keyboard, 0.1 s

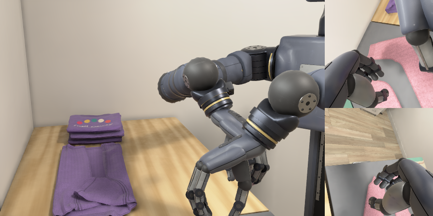R 152 309 693, -10 99 -14, 82 0 -57, 26, tips 15 26 125, 21 67 125, 4 67 125, -13 68 122, -28 70 109. L 88 308 553, -4 98 -20, 98 0 -22, 26, tips 15 -26 124, 21 -67 125, 4 -67 125, -13 -68 122, -28 -70 109. Base. Camera 1226, 0 23 97, 100 2 0

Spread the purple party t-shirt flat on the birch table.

R> x1 B 0 0 -2.2
